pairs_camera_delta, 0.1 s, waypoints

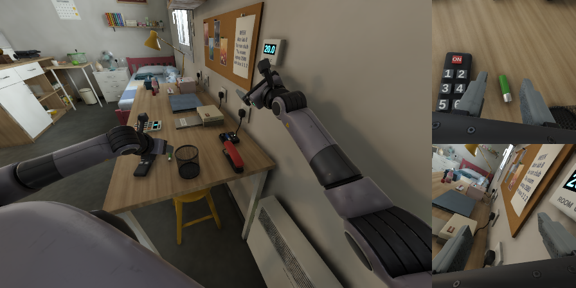R 125 -216 517, -25 -59 77, 76 -61 -22, 94. L -206 20 575, 13 14 98, 99 8 -14, 48. Camera 1171, 0 -80 -60

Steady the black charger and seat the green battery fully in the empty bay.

R: position x=+0 y=+0 z=-1 rotation rx=-0.3 ry=-0.2 rz=-0.2 | L: position x=+3 y=+3 z=+3 rotation rx=+0.0 ry=+0.3 rz=+0.1
